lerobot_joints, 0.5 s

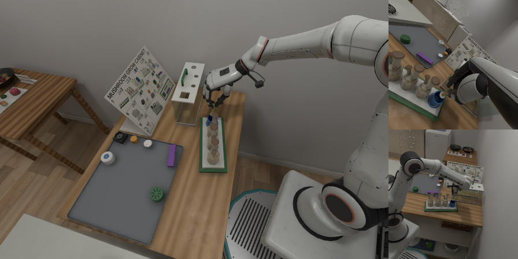R joints 37 18 107 37 62 -119, 589 -195 186, 9 6 -99, 84 54 11, 0, tips 22 55 176, 34 79 178, 9 73 177, -15 61 80, -31 59 72. Torso joints 573. Base. Camera 341 312 791, 34 -46 -82, -83 -55 -4
{"j1.pos": 36.5, "j2.pos": 17.5, "j3.pos": 106.6, "j4.pos": 37.0, "j5.pos": 61.8, "j6.pos": -118.7, "grip.pos": 0, "thumb_x.pos": 22.0, "thumb_y.pos": 55.2, "thumb_z.pos": 176.3, "index_x.pos": 34.2, "index_y.pos": 78.6, "index_z.pos": 178.3, "middle_x.pos": 9.1, "middle_y.pos": 73.0, "middle_z.pos": 177.5, "ring_x.pos": -14.7, "ring_y.pos": 61.1, "ring_z.pos": 79.5, "little_x.pos": -31.3, "little_y.pos": 59.4, "little_z.pos": 72.3, "t1.pos": 573.4, "forward.pos": 0.0, "left.pos": 0.0, "turn_left.pos": 0.0}

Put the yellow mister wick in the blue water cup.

{"j1.pos": 36.5, "j2.pos": 18.0, "j3.pos": 107.4, "j4.pos": 38.1, "j5.pos": 60.4, "j6.pos": -119.8, "grip.pos": 0, "thumb_x.pos": 22.9, "thumb_y.pos": 66.1, "thumb_z.pos": 173.0, "index_x.pos": 31.2, "index_y.pos": 68.5, "index_z.pos": 174.3, "middle_x.pos": 9.0, "middle_y.pos": 71.1, "middle_z.pos": 176.0, "ring_x.pos": -15.1, "ring_y.pos": 61.6, "ring_z.pos": 79.1, "little_x.pos": -30.6, "little_y.pos": 59.3, "little_z.pos": 72.3, "t1.pos": 573.5, "forward.pos": 0.0, "left.pos": 0.0, "turn_left.pos": 0.0}
